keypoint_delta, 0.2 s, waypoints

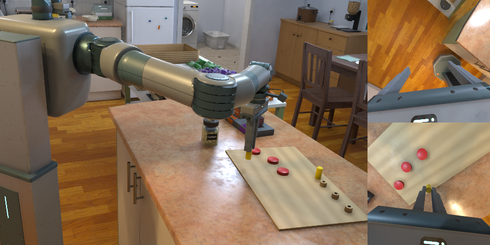R 256 576 1193, 0 100 0, -53 0 -85, 19. L -561 362 1777, 0 100 0, 91 0 -41, 128. Base. Camera 668, 2 39 92, 100 -5 0

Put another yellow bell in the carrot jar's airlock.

R513428648491499485511499516 L500500501500499499500500499 B500500500
